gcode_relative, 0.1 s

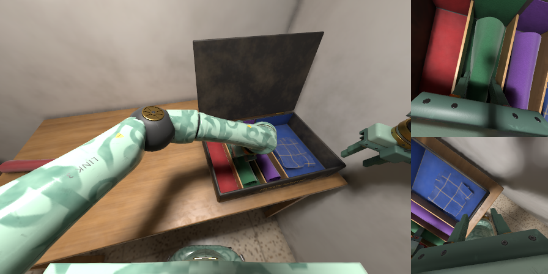R 386 -462 168, 17 0 -99, -50 -86 -8, 49. L 488 -144 35, 35 7 -93, 22 -98 0, 41. Base. Head 0 50. Camera 168 -1 529, 64 0 -77, 0 -100 0

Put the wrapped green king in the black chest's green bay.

T2 G91 G1 X0.2 Y0.3 Z-0.8 A0.2 B0.1 C0.0 S38.7
